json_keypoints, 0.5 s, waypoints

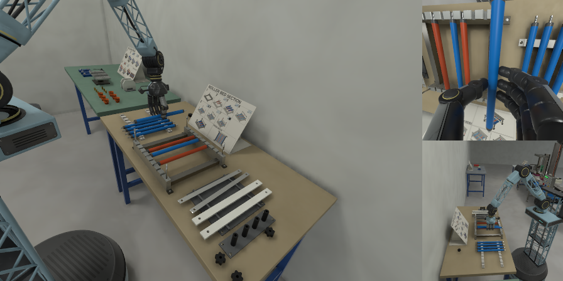R 662 -124 1022, -8 -21 -97, 35 91 -23, 15, tips 0 -20 175, 30 19 178, 0 18 178, -30 18 178. Base. Camera -107 -816 1519, 76 37 -53, 49 -87 10
{"arm": {"points": [671.1, -98.0, 1138.4, 655.5, -139.6, 1025.5, 668.0, -107.5, 1017.5], "thumb": [0.0, -20.3, 175.3], "index": [30.3, 18.9, 177.7], "middle": [0.0, 18.4, 178.2], "ring": [-30.3, 18.2, 178.0]}, "base": [0.0, 0.0, 0.000]}

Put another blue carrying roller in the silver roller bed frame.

{"arm": {"points": [604.0, -267.9, 1115.3, 595.7, -289.4, 997.1, 603.2, -270.0, 994.9], "thumb": [0.0, -8.1, 170.3], "index": [30.3, 12.2, 175.7], "middle": [0.0, 9.8, 175.4], "ring": [-30.3, 10.1, 174.9]}}
